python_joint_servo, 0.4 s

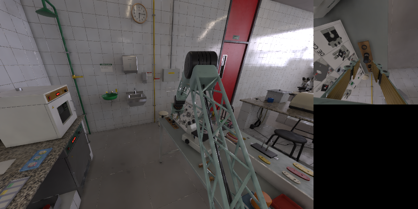R joints 20 45 89 -1 13 1, 1010 -360 128, 51 -19 -84, 35 94 0, 48. Torso joints 65. Base. Camera 68 180 713, 88 -30 -37, -32 -95 0
arm.servo_j([0.351, 0.779, 1.554, -0.014, 0.230, 0.018])
arm.gripper.move(0.048)
torso.move(0.065)
base.move(0.000, 0.000, 0.000)

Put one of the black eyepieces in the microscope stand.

arm.servo_j([0.349, 0.824, 1.523, -0.017, 0.216, 0.023])
